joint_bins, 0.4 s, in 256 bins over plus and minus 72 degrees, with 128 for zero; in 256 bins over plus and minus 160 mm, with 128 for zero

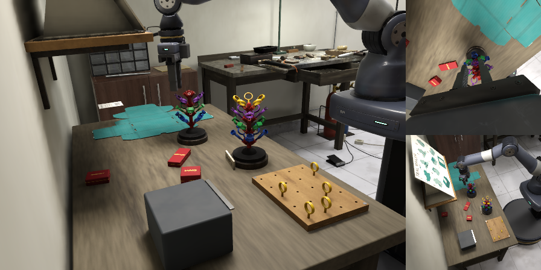R joints 26 55 51 0 74 -166, 595 -264 968, 0 0 -100, -65 -76 0, 27. Torso joints 521. Base. Camera 918 552 1151, -41 -84 -36, -89 46 -6

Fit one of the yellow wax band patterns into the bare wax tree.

118 100 169 129 99 123 63 128 128 128 128
